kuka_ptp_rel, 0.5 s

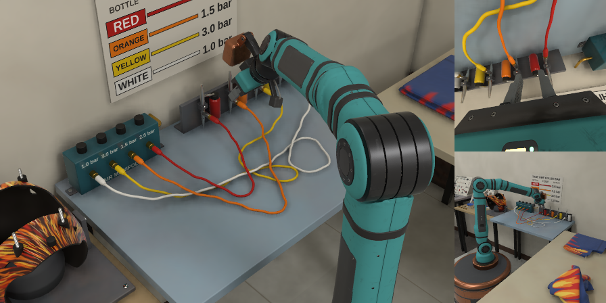R joints 29 -3 111 29 41 -48, 683 -267 135, 63 2 -78, -3 100 0, 32. Camera -301 602 992, 60 -50 -62, -65 -76 -1

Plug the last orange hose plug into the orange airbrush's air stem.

PTP_REL {A1 -3.73, A2 -6.22, A3 3.77, A4 -1.79, A5 -1.22, A6 4.82}
